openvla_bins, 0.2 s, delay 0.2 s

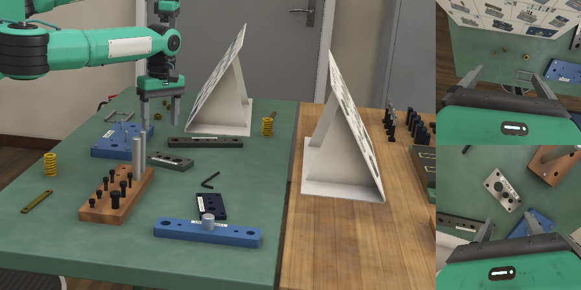R -146 -57 1570, -5 94 34, -84 15 -53, 71. L -153 -328 1932, -5 94 33, -12 32 -94, 110. Base. Camera 582, 5 -94 -34

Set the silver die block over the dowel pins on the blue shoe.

133 147 126 131 98 118 163 128 128 128 128 128 128 255 128 128 128
